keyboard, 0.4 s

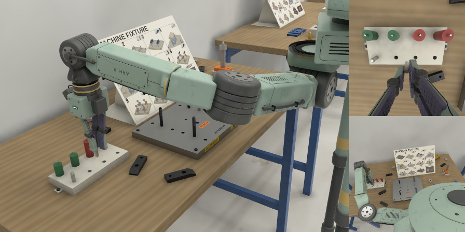R -229 486 822, 0 100 0, 60 0 80, 9. Base. Camera 581, -3 45 89, 100 6 0

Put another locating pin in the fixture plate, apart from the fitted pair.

> d64 r11 w61 x2
